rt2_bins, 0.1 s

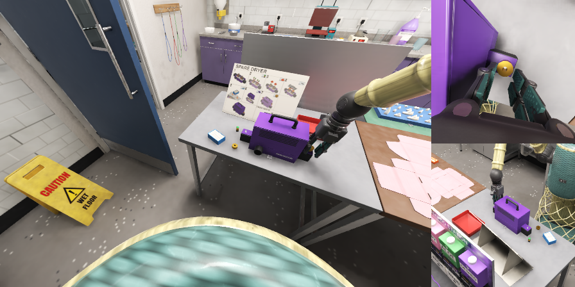R 619 -331 883, 2 8 -100, -24 -97 -8, 34. Base. Camera 128 14 1363, 68 13 -72, 18 -98 0

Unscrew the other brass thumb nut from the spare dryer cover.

0 138 129 128 128 128 128 178 128 128 128
